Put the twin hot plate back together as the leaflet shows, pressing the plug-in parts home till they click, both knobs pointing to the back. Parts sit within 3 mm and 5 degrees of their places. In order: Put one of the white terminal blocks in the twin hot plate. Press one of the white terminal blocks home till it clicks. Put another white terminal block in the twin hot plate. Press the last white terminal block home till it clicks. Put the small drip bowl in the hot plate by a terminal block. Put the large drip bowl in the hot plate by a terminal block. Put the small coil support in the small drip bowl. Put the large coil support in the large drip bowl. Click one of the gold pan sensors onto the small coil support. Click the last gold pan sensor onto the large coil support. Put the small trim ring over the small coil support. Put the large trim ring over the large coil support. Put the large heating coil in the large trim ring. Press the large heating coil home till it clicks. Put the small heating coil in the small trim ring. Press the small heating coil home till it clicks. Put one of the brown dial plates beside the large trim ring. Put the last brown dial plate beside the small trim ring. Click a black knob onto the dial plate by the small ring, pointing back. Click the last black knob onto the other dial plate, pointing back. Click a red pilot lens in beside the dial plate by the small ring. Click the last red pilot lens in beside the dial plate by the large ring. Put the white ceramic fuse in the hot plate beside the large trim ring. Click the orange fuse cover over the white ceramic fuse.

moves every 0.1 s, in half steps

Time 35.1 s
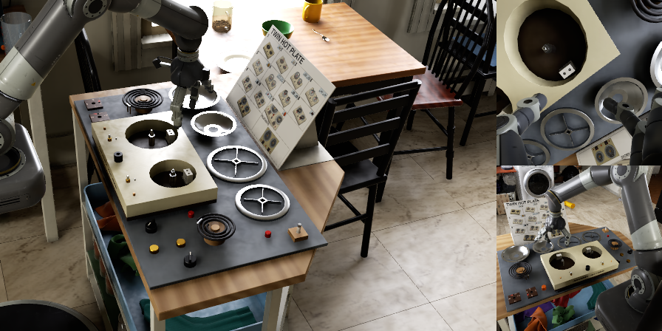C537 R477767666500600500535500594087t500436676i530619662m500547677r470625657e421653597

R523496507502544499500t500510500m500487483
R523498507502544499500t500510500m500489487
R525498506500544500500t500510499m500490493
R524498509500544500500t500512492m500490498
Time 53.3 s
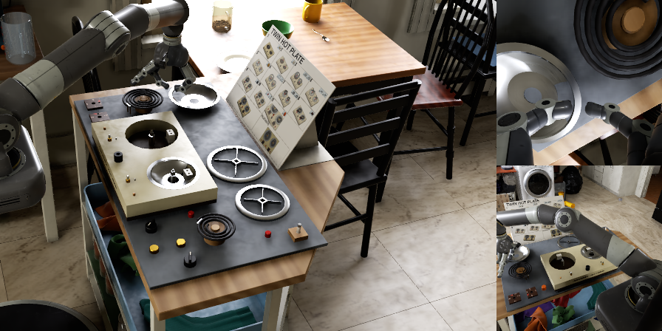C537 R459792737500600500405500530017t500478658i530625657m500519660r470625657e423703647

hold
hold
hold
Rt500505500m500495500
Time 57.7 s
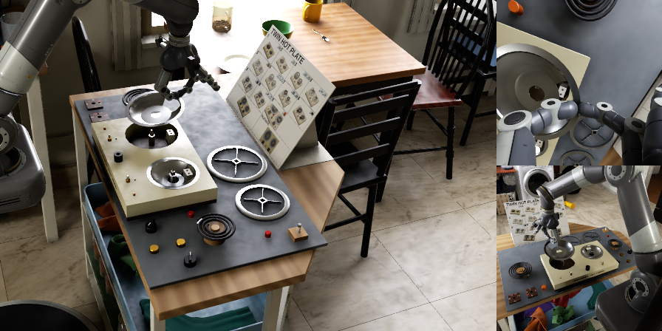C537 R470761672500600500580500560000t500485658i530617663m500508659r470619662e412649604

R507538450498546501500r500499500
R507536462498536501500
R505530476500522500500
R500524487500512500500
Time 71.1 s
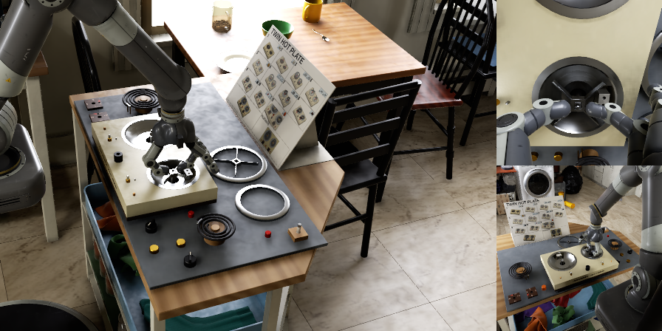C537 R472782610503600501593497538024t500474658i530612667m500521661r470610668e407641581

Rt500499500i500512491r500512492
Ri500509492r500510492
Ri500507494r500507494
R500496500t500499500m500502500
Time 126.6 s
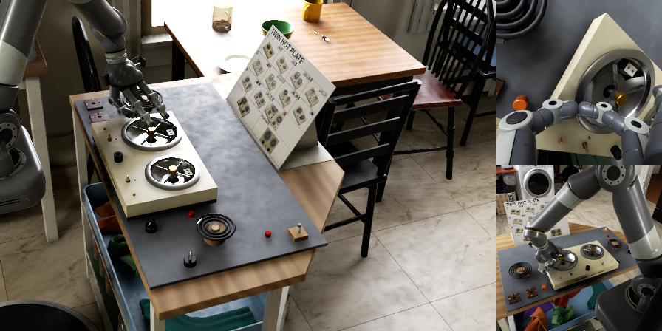C537 R435778670524595481575469441000t500487658i530615664m500508660r470616665e393646615

R500508500
R500508500
R500506500
R500506500
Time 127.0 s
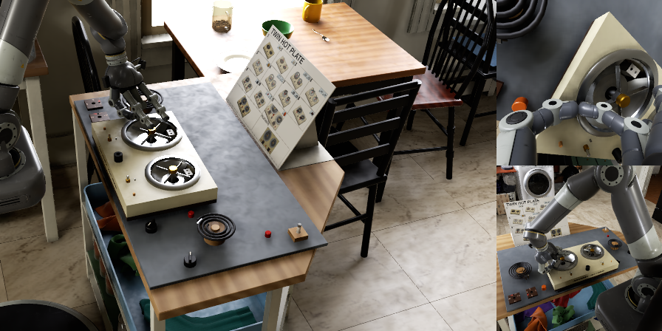C537 R435780670524595481575469441000t500487658i530615664m500508660r470614666e393646616

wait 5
R499502498
hold
R500500500
hold
hold
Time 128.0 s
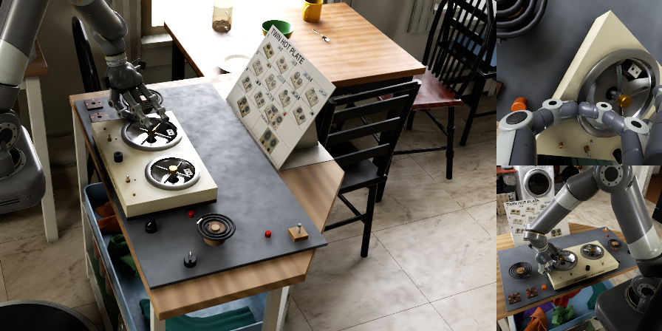C537 R435781670524595481575469441000t500487658i530615664m500508660r470614666e393646616

Rr500503498
Rt500498500i500503498m500502500
Rt500493500i500507495m500508500r500505496
Rt500491501i500509493m500512500r500505496
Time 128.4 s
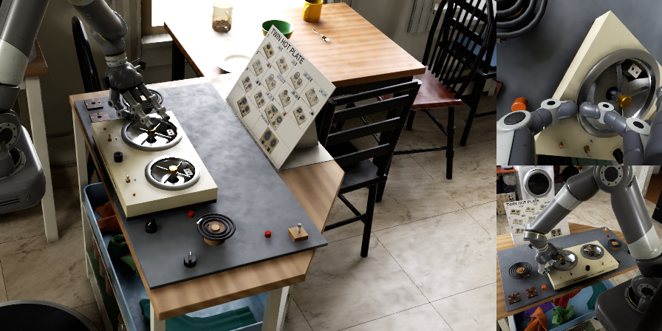C537 R435781670524595481575469441005t500484658i530620661m500512660r470616664e393646616

Rt500492500r500505496
Rr500505496
Rr500505495
Rr500505496
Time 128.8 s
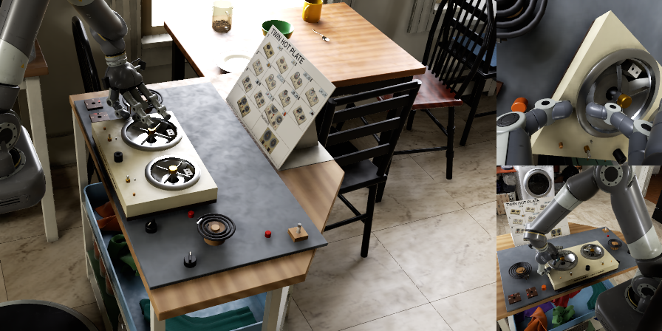C537 R435781670524595481575469441019t500478657i530624657m500520660r470621661e393646616

R500496500r500505496
R500480500r500503497
R500466500r500502498
R499466498r500501499
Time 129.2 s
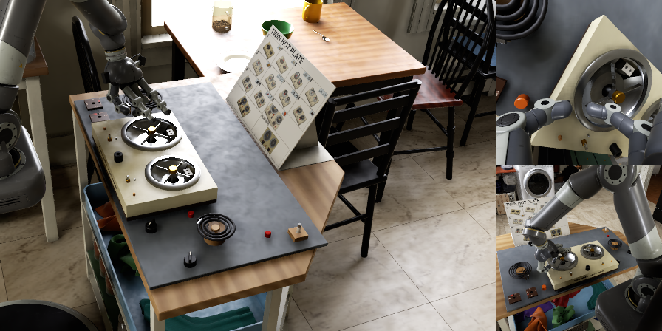C537 R435776670524595481575470441020t500477657i530624657m500520660r470624658e392645614

R499474498
R500486500
hold
hold
Rt500500501m500501501
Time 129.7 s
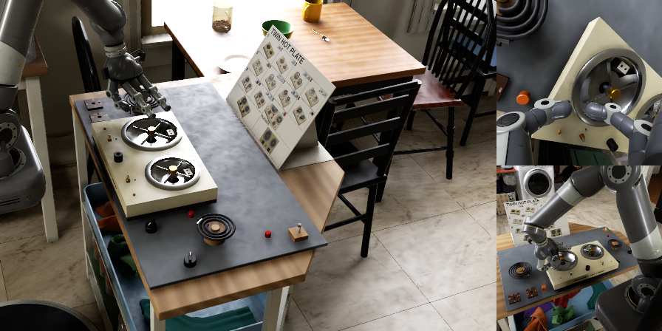C537 R435773670524595481575470441020t500477658i530624657m500520660r470624657e391644612

Rt500491510i500495504m500508508r500495504
Rt500470520i500484512m500532519r500484512
Rt500444519i500473517m500552518r500473517
Rt500443509i500473515m500557508r500473516
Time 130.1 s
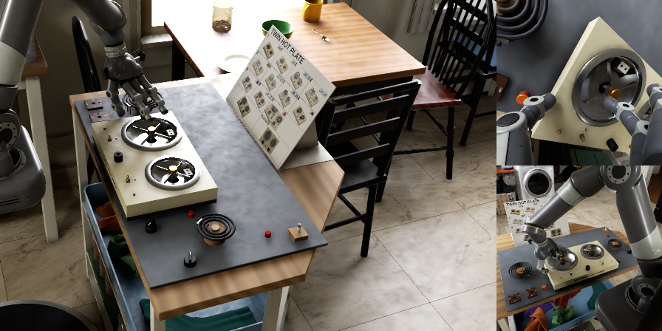C537 R435773670524595481575469441100t500439680i530604672m500562681r470604672e391644612

Rt500459499r500481509
Rt500478495i500491504m500519497r500491504
Rt500491497
hold
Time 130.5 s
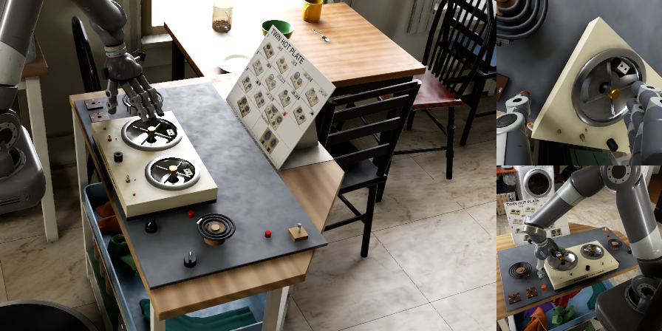C537 R435773670524595481575469441152t500408676i530591678m500590678r470591678e391644612

R501498504t500503499i500495500m500497499r500495500
R502492519502500503500t500501501i500498501m500499500r500498501
R505488539505500506500t500501500i500499500m500499500r500498500
R506486564508500511500t500501500i500499500m500499500r500499500
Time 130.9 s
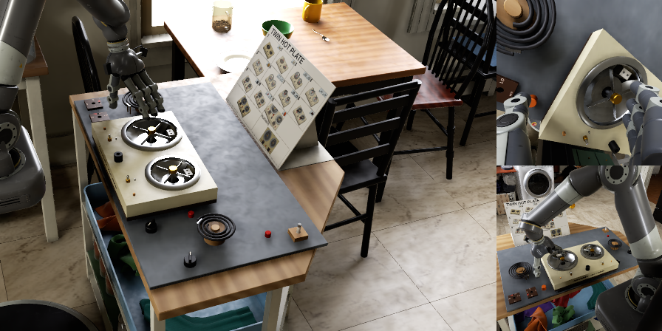C537 R435771676521596483576473440152t500410677i530588678m500588678r470588678e392645614

R507488582511500514500
R509492594514500515500t500501500i500499500r500499500
R507496598514500515500
R509502594514500515500i500499500m500499500r500499500
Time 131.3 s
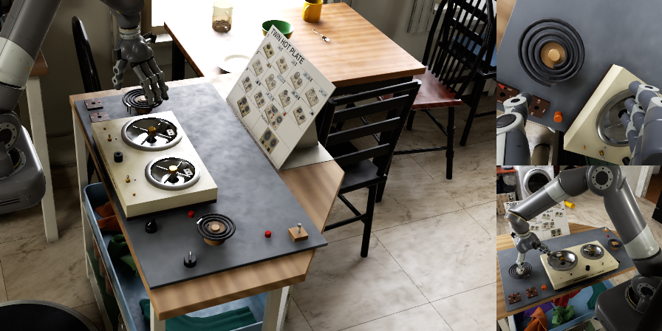C537 R437770697510599492578487439152t500411677i530586678m500586678r470586678e399651621

R509510584514500515500
R505516569511500512500t500501500
R504516555509500508500
R503516538506500505500t500500499i500501500m500501500r500501500
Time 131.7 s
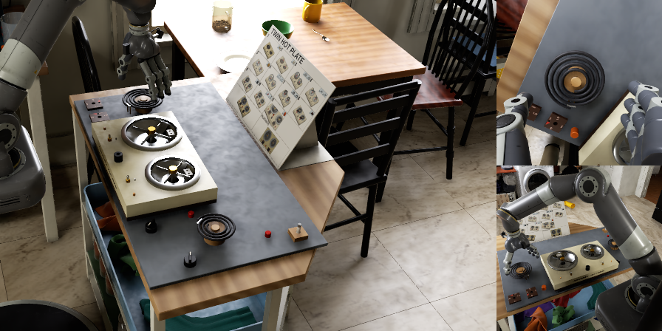C537 R438773711501600498578498438150t500412677i530585678m500585678r470585678e405660629

R504512522505500504500
R502506509
hold
hold
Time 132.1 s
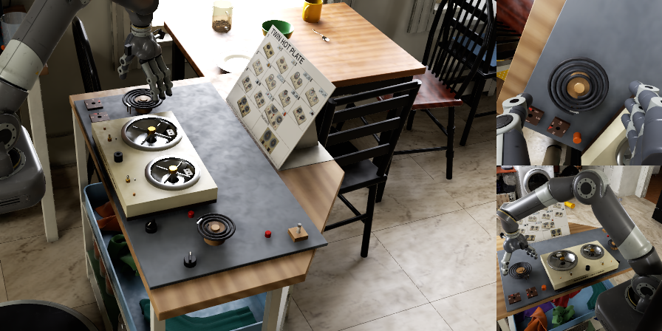C537 R438774713500600500578500438151t500412676i530586678m500586678r470586678e407662630

hold
R503512500
R505524504e516514505
R504532502e518516507
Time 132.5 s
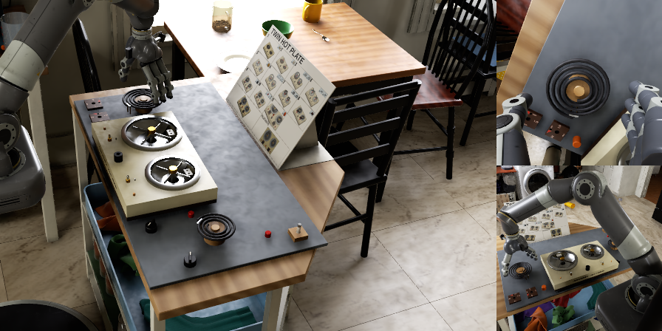C537 R439778714500600500578500438152t500412676i530586678m500586678r470586678e408663631

R503536500e509514508
R500538500
R500536500
R502526499
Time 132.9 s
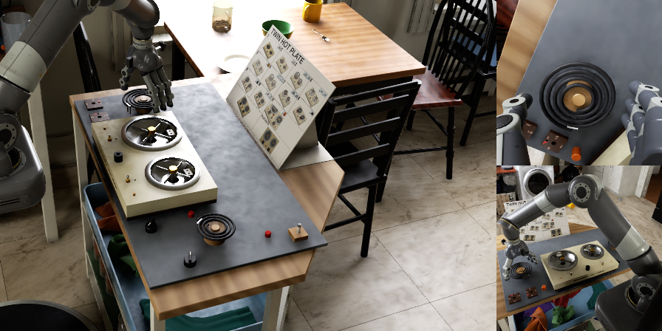C537 R439786714500600500578500438152t500412676i530586678m500586678r470586678e410667633

R500514497
R500504500
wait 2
Rt500505500i500496500m500496500r500496500
Rr500495500
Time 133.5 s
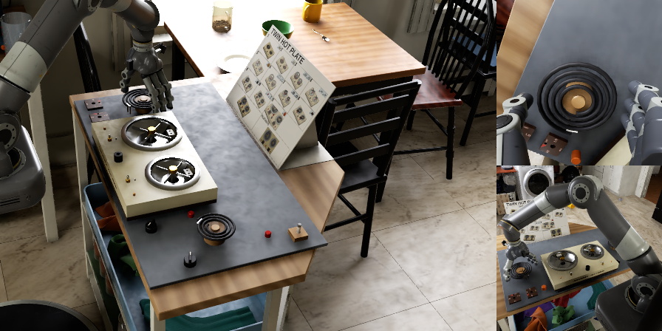C537 R439787714500600500578500438146t500414676i530584679m500584678r470584678e411667634

Rt500505500i500496500m500496500r500496500
Rt500503500i500496500m500496500r500496500
Rt500502500i500496500m500496500r500496500
Rt500502500i500496500m500496500r500496500
Rt500503500i500496500m500496500r500496500
Rt500503500i500496500m500496500r500496500
Rt500503500i500497500m500496500r500496500
Rt500498500i500497500m500501500r500496500
Ri500497500r500496500
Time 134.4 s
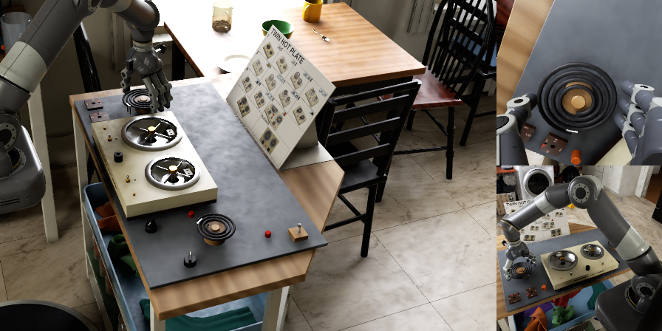C537 R439787714500600500578500438134t500419676i530573679m500576678r470572678e411667633

Ri500496500r500496500
Rr500496500
Ri500501500r500496500
Rm500501500r500496500
Rt500502500i500501500r500501500
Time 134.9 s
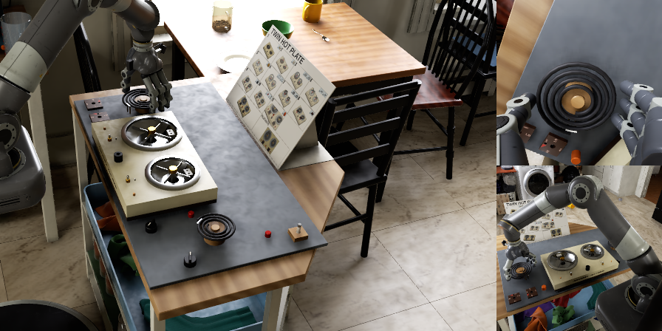C537 R439787714500600500578500438136t500418676i530572679m500577678r470567678e411667633

Rt500513502i500495501m500495501r500496501
Rt500523503i500489501m500490502r500491501
Rt500529502i500486501m500486502r500486501
R500494500i500486501r500485501
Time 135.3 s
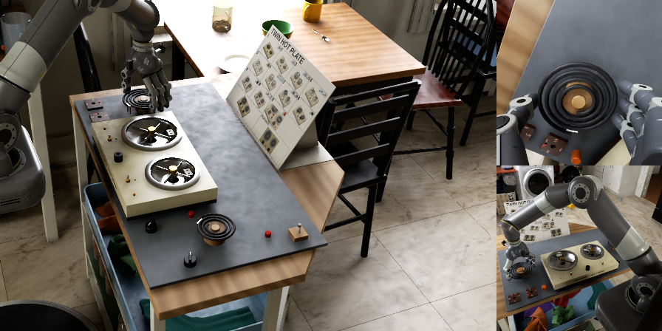C537 R439787714500600500578500438129t500424677i530571679m500575679r470568678e411667634

R500486500t500527502i500485501m500486502r500484501
R500472500i500484501
R499464498
R499468498
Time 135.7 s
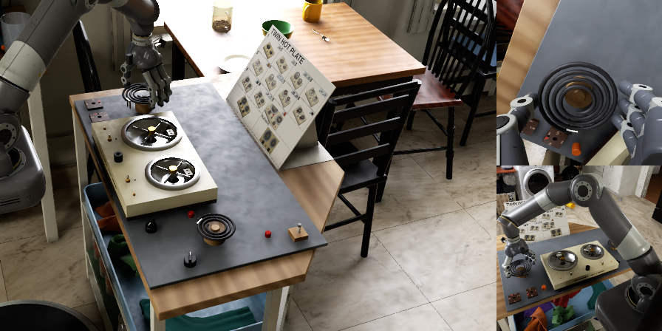C537 R439781714500600500578500438128t500424677i530570679m500575679r470568679e409665632

R500480500
hold
R502498499
hold
hold
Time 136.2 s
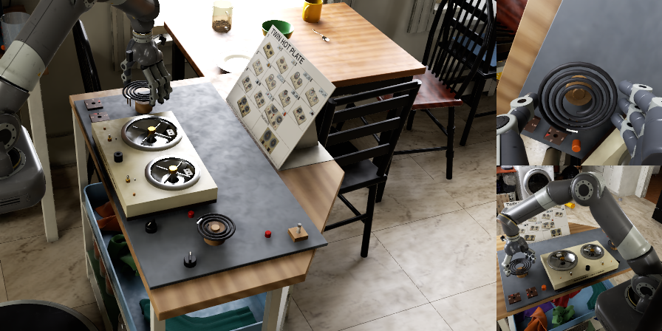C537 R439780714500600500578500438128t500423677i530570679m500575679r470568679e409664631

R501484492501488502500
R502470483501476502500
R505458471500462500500
R507454462500450500500
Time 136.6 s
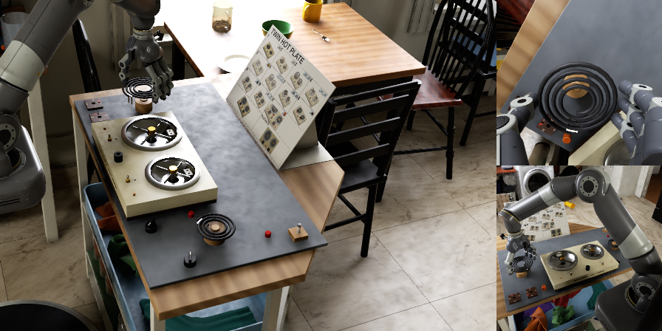C537 R439774710500600501588500453128t500423677i530570679m500575679r470568679e409661627

R510454457498442501500
R511454454498440501500
R511454454500438500500
R509458453500438500500
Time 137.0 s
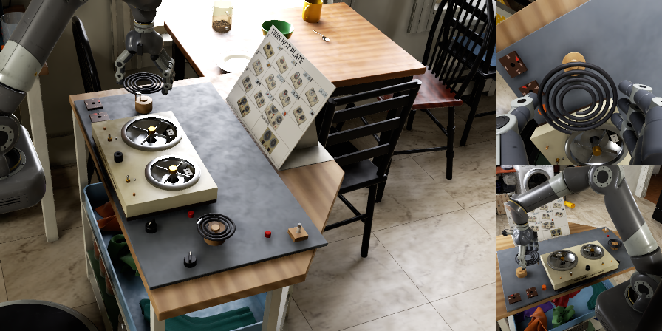C537 R442764701500600501600500497128t500423677i530570679m500575679r470568679e409653616

R509466453497438500500
R511474454497438500500e504484459
R510484457498438501500
R511494454498438501500
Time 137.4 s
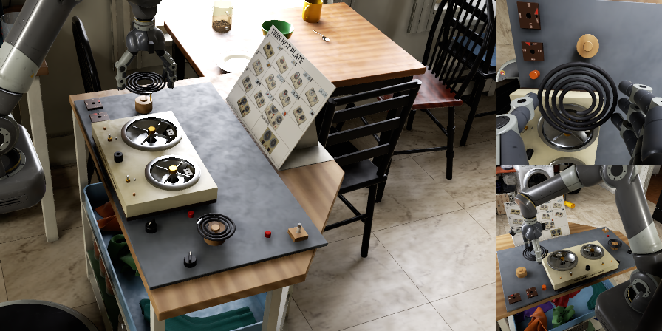C537 R444758690500600500590500544128t500423677i530570679m500575679r470568679e409649607

R509498456498438501500
R509498456500438500500
R509500453500438500500
R509502453498438501500
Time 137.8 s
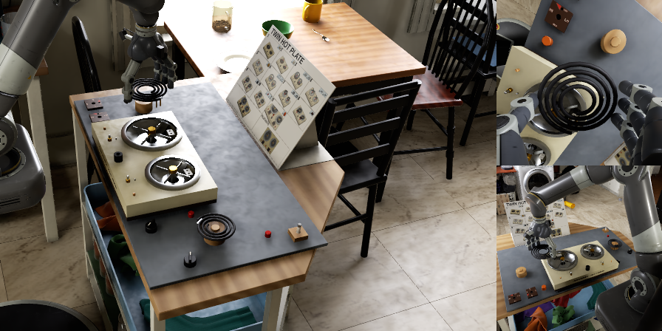C537 R446759680501600500559499581128t500423677i530570679m500575679r470568679e409646599

R509502456498438501500
R509502456500438500500
R511504454500438500500
R511504454497438500500e505494466
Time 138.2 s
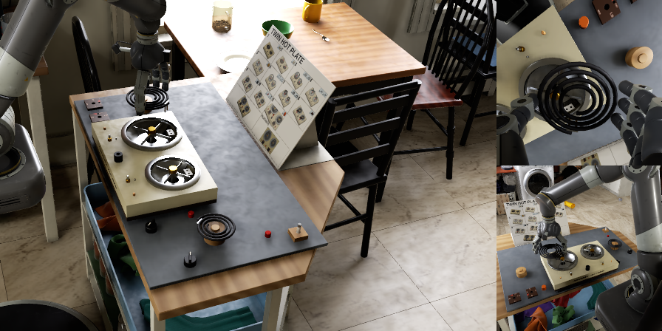C537 R448759670501600501514499599128t500423677i530570679m500575679r470568679e409644592

R511508454497440500500
R511510454500440500500
R507516457500442500500
R508524461498448501500
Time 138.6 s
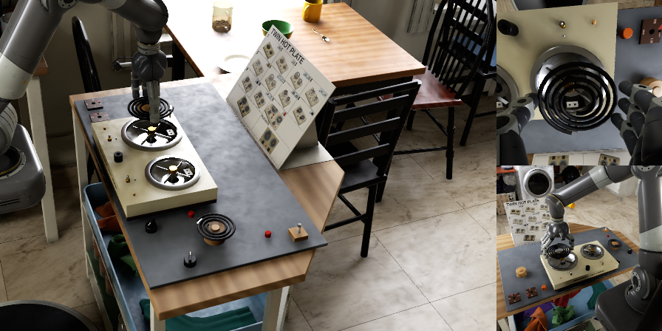C537 R450762660501600500468500595128t500423677i530570679m500575679r470568679e409643585

R508536471498460501500
R503544480500474500500
R500538490500488500500
R500526497500496500500
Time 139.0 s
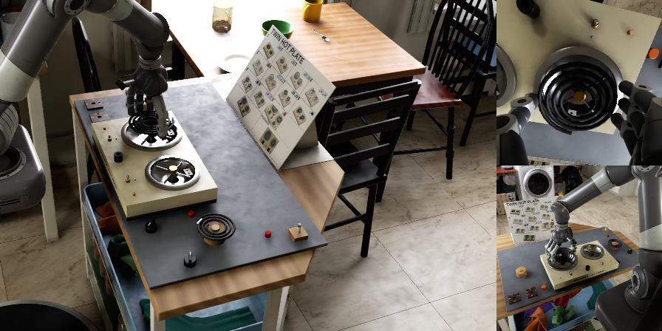C537 R451771656500600500448500585128t500423677i530570679m500575679r470568679e414645583

R500514500
hold
hold
hold
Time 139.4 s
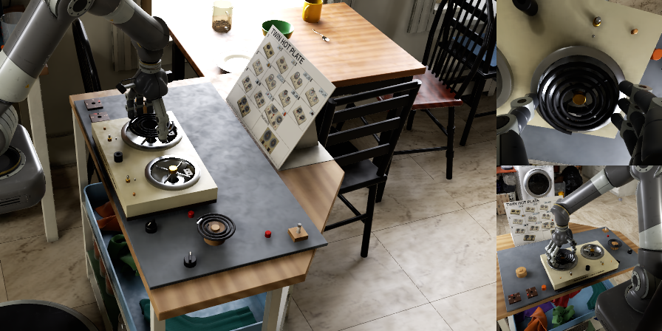C537 R451773656500600500447500585128t500423677i530570679m500575679r470568679e415646584

R503500500
R504504502
R502508503502498499500
R501510502
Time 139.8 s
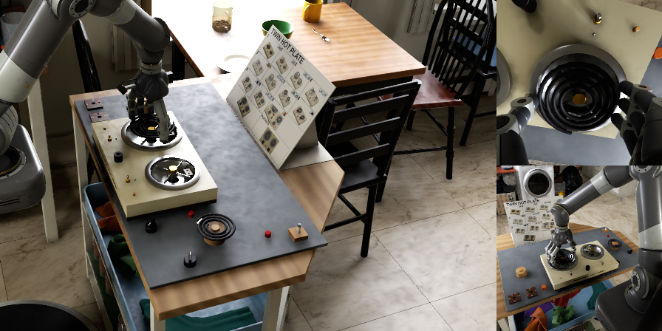C537 R452774656501600501447500585128t500423677i530570679m500575679r470568679e416647584

hold
R500502500
R500502500
R499502498
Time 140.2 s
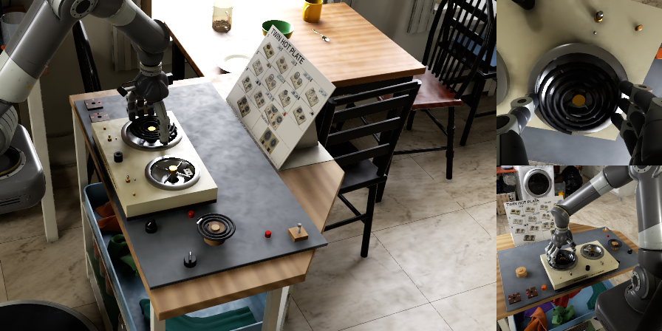C537 R452775656501600501447500585128t500423677i530570679m500575679r470568679e416647584

R499502498
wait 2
Rt500513502i500492501m500493501r500492501
Rt500501500i500500501m500500501r500500501
Rt500499500i500502500m500502500r500502500
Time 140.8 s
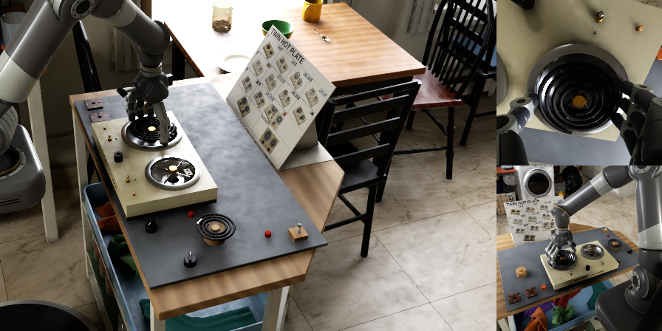C537 R452775656501600501447499585131t500422676i530572679m500576679r470569679e417647584

Rt500498500i500503500m500503500r500503500
Rt500497500i500503500m500503500r500503500
Rt500494500i500508500m500507500r500511500
Rt500495500m500504500
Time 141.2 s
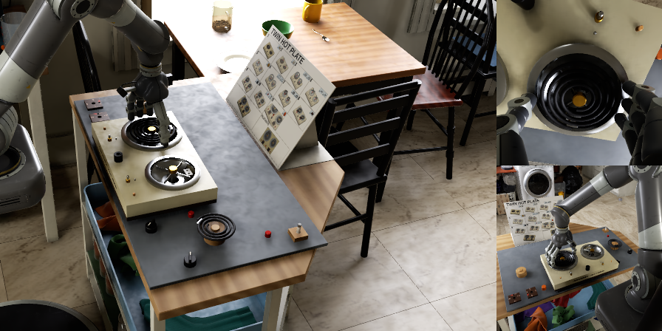C537 R452775656501600501447500585142t500417676i530578679m500582679r470577679e417647584

Rm500500499r500507499
hold
Rt500501500
R500498500i500501500
R500492500m500501500
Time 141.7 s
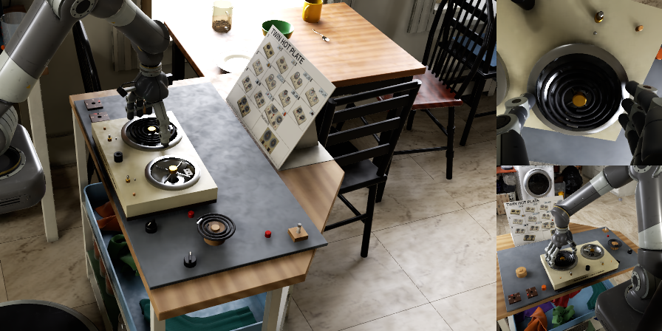C537 R452775656501600501447500585141t500417676i530581678m500581678r470581678e416647584

R500486500t500505500i500493500m500495500r500495500
R499480498498500501500i500490500
R497482500i500496500m500495500r500495500
Rt500502500i500497500m500495500r500495500
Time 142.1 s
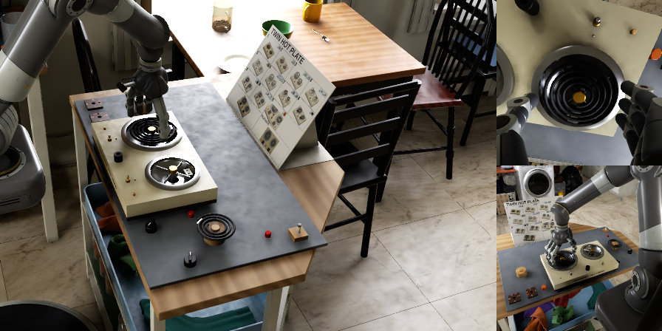C537 R451771656500600500447500585131t500421676i530574679m500575678r470575678e415646583

Rt500502500
Rt500506500i500493500m500493500r500493500
Rt500511499i500490499m500489500r500489500
Rt500510499i500490499m500495500r500495500
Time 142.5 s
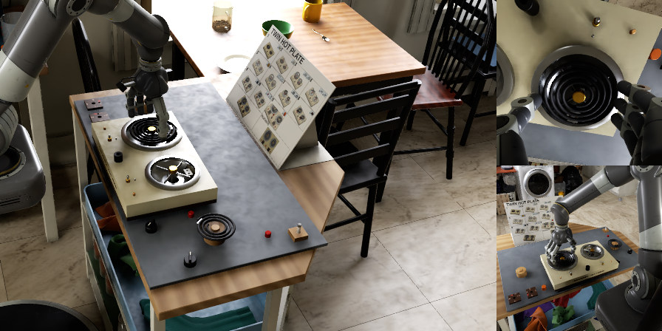C537 R451771656500600500447500585113t500429676i530565678m500566678r470566678e414646584

Rt500508500i500496500m500495500r500495500
Rt500498500i500499500
Rt500509501i500493500m500491500r500491500
Rt500503500i500498500m500498500r500498500
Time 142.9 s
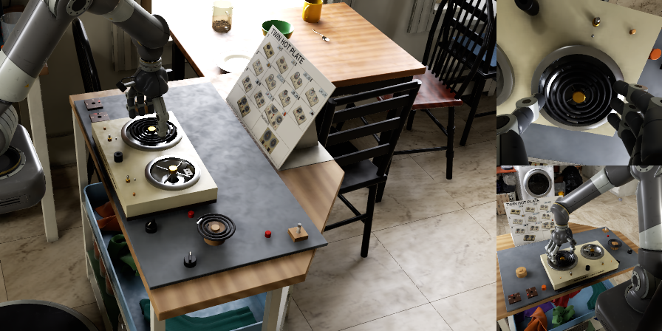C537 R451771656500600500447500585102t500435677i530560678m500560678r470560678e415646584

Rt500502500i500499500m500499500r500499500
Rt500500499i500502500m500502500r500502500
R500508500
R500516500
R502518499i500501500
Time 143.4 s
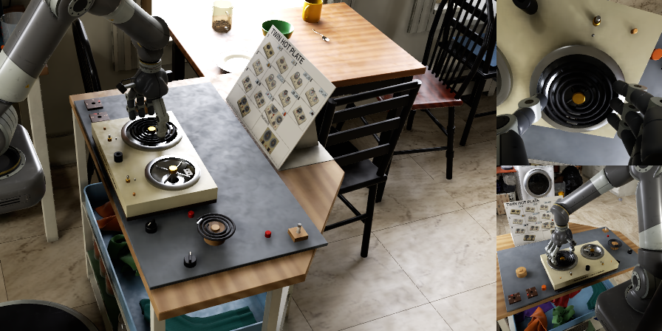C537 R451773656500600500446500584102t500436676i530561678m500561678r470561678e415646584

R502514499
R500514500
R500518500
R499522498
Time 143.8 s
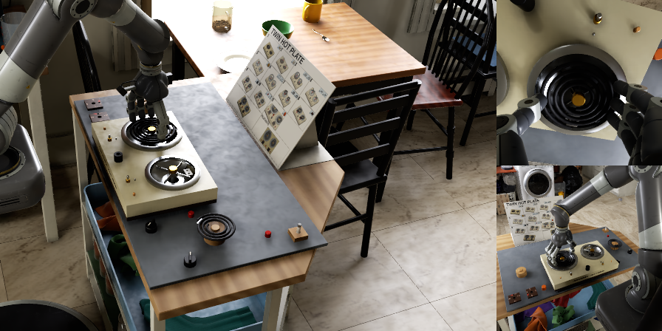C537 R451775656500600501446499584103t500436675i530561678m500561677r470561678e417647584

R500524497
Rt500501501
Rm500500502
hold
Rt500501501m500500503
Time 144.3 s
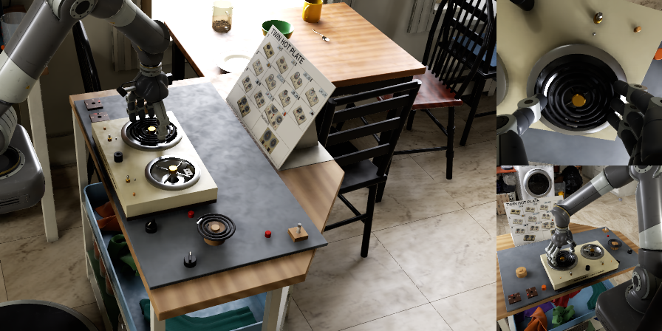C537 R451775656500600502446499584103t500436676i530561678m500562677r470561678e417647584

hold
Rt500501501
R500522500t500497501i500504500m500504502r500504500
R500506500t500489501i500511500m500513502r500511500
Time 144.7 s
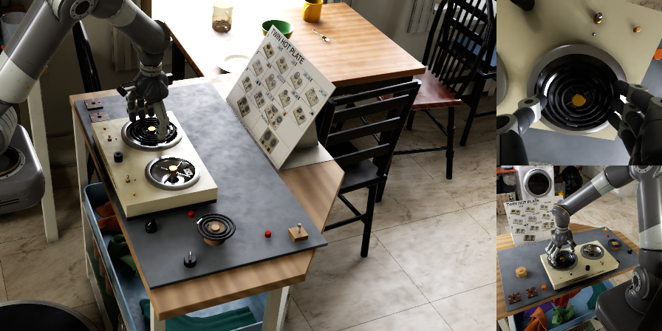C537 R451775656500600502446498584103t500435676i530563678m500561678r470563678e417647584

R501486494t500487500m500515501
R512464476t500487500m500517500
R525444451t500495499m500503499
R538452428t500500499m500497499e467478457
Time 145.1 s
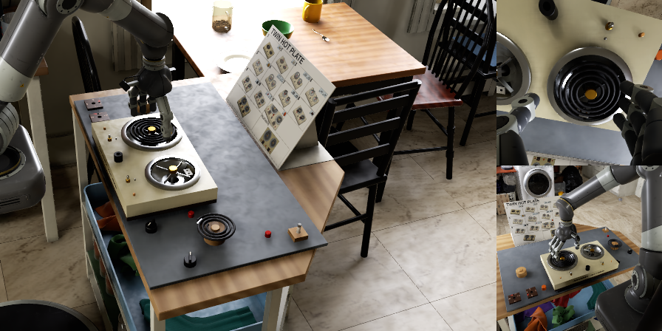C537 R455766649501600501446500584129t500424676i530572678m500575679r470572678e411644580

R544470416t500502499e477486457
R549484410
R551490408t500501500
R551494408
